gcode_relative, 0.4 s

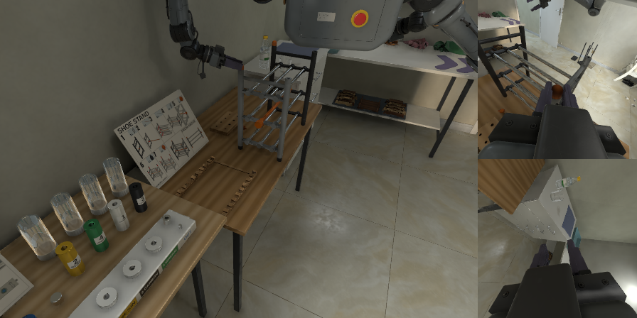R 521 -252 467, 67 55 -50, 37 34 87, 40. L 96 342 429, 25 -91 -34, -96 -26 0, 23. Base. Camera -1055 100 862, 77 16 -62, 21 -98 0

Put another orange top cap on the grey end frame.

T2 G91 G1 X0.5 Y-1.6 Z7.7 A-1.7 B-0.6 C0.0 S37.0
